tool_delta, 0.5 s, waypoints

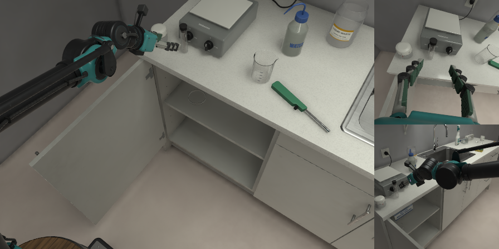R -92 713 777, 49 64 59, 78 -2 -62, 70. Camera 1245, -3 84 53, 100 4 0

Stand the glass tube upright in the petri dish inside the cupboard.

R504483536506500499500
